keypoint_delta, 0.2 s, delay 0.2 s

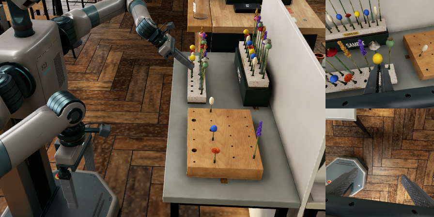R -231 739 672, 0 100 0, -17 0 -99, 128. L 116 766 1390, 74 67 -5, -7 0 -100, 6. Base. Camera 926, -1 58 81, 100 1 0

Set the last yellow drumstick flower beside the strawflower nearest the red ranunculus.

R500500500500499500500499500 L509544575500500496500499505 B500500500
